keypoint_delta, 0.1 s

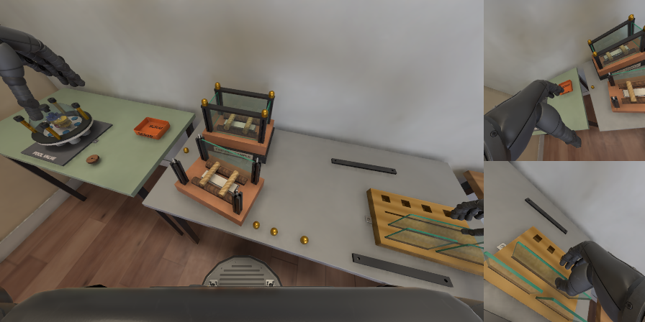R 643 496 160, 0 100 0, 19 0 98, 27, tips 15 26 124, 21 67 125, 4 67 125, -13 68 122, -27 70 109. L -358 176 303, 0 100 0, 0 0 -100, 96, tips 15 12 123, 21 -106 124, 4 -106 125, -13 -107 122, -28 -104 102. Base. Head 0 51. Camera 649, 0 78 62, 100 0 0

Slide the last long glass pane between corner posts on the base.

R499521502502499507500499493t500504500i500495500m500495500r500495500l500495500 L500500500500500500500500500 B500500500 E500500
